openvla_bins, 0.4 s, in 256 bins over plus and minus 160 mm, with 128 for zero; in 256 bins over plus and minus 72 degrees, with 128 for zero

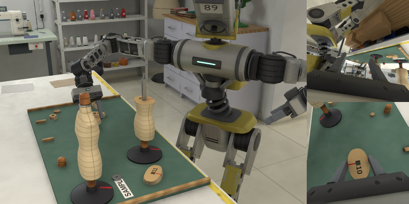R -234 60 1319, 26 94 -22, -90 16 -40, 59. L 377 47 1094, -62 46 64, -56 31 -77, 65. Base. Camera 613, 0 -93 -38

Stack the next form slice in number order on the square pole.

160 82 85 128 128 128 127 128 128 128 128 128 128 150 128 128 128
